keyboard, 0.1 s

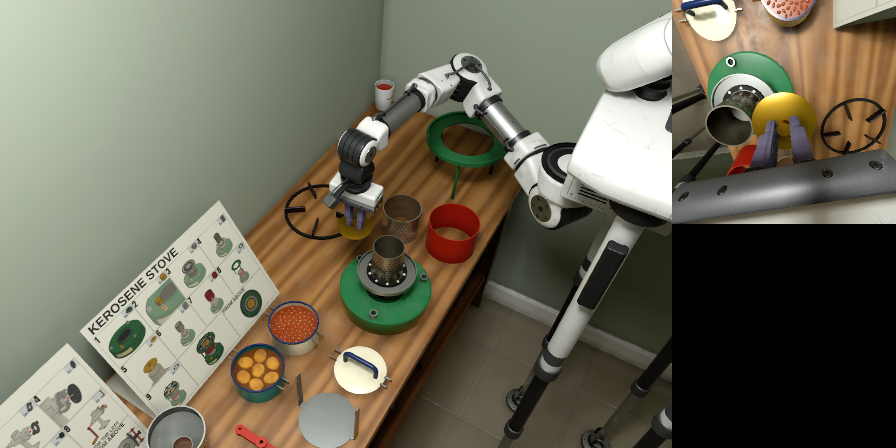R 39 999 919, 0 100 0, -88 0 47, 16. Base. Camera 2042, 0 74 67, 100 1 0

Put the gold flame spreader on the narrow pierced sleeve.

> d19 r5 s9 q5 x16
